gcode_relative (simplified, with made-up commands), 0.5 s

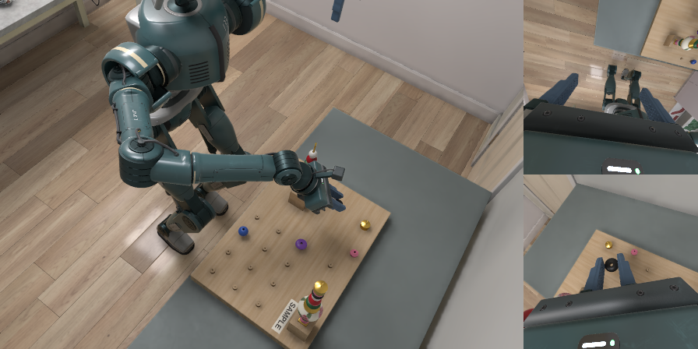R 627 -136 198, 55 45 -70, 63 -78 0, 24. L 391 214 456, 0 0 -100, 0 -100 0, 110. Base. Camera 741 -745 1118, -28 50 -82, 82 57 7

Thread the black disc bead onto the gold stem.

T1 G91 G1 X-70.6 Y-18.5 Z87.3 A0.0 B0.2 C-5.2 S21.5
